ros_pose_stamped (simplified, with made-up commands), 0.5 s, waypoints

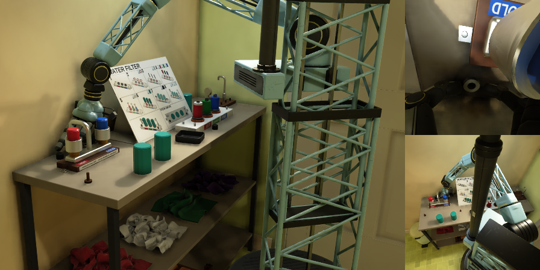R 227 769 860, 4 16 -99, -81 58 6, 40, tips 0 -33 158, 30 124 157, 0 31 160, -30 122 160. Camera -1373 762 1400, 92 -25 -30, -25 -97 3
pose: {position: {x: 0.2273, y: 0.7693, z: 0.8596}, orientation: {x: -0.454, y: 0.887, z: 0.061, w: 0.056}}
gripper: {position: 0.0405}
thumb: {thumb_x: 0.0000, thumb_y: -0.0331, thumb_z: 0.1577}
index: {index_x: 0.0303, index_y: 0.1244, index_z: 0.1571}
middle: {middle_x: 0.0000, middle_y: 0.0307, middle_z: 0.1605}
ring: {ring_x: -0.0303, ring_y: 0.1217, ring_z: 0.1597}

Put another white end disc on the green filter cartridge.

pose: {position: {x: 0.2273, y: 0.7697, z: 0.8602}, orientation: {x: -0.450, y: 0.889, z: 0.059, w: 0.060}}
gripper: {position: 0.0265}
thumb: {thumb_x: 0.0000, thumb_y: -0.0271, thumb_z: 0.1577}
index: {index_x: 0.0303, index_y: 0.1249, index_z: 0.1570}
middle: {middle_x: 0.0000, middle_y: 0.0223, middle_z: 0.1598}
ring: {ring_x: -0.0303, ring_y: 0.1247, ring_z: 0.1567}
